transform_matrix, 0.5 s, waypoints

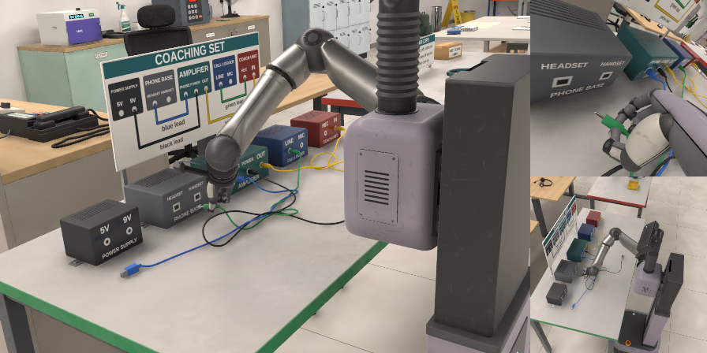R 506 -47 37, 24 12 -96, 44 -90 0, 0, tips 14 30 89, 16 47 90, 4 34 54, -8 34 52. Base. Camera -312 862 546, 56 -76 -34, -82 -57 -6
matrix: 0.865 0.441 0.240 0.506 0.424 -0.898 0.120 -0.047 0.268 -0.002 -0.963 0.037; gripper: 0.000; thumb: 0.014 0.030 0.089; index: 0.016 0.047 0.090; middle: 0.004 0.034 0.054; ring: -0.008 0.034 0.052
base: 0.000 0.000 0.000

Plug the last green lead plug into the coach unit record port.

matrix: 0.966 -0.004 0.259 0.487 -0.002 -1.000 -0.005 -0.150 0.259 0.004 -0.966 0.061; thumb: 0.019 0.056 0.069; index: 0.022 0.021 0.067; middle: 0.004 0.033 0.053; ring: -0.008 0.034 0.051
base: 0.000 -0.001 0.000
